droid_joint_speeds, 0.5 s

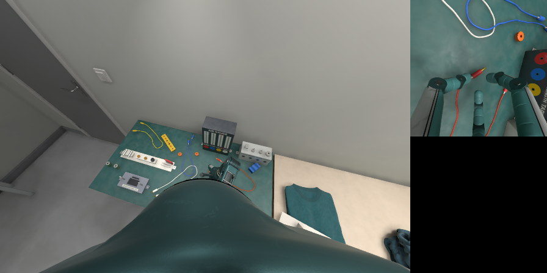R joints 30 2 85 22 -113 0, 380 -72 856, 39 18 -90, 78 -59 22, 34, tips 0 -25 152, 22 13 152, -22 13 152. Torso joints 835. Base. Camera 99 -5 1717, 55 -4 -83, -7 -100 0

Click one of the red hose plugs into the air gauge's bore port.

[-0.02, -0.01, 0.01, -0.02, 0.00, 0.03, 0.77, 0.000, 0.000, 0.000, 0.000, 0.000, 0.000, 0.000, 0.000, 0.000, 0.000, 0.000, 0.000, 0.000]
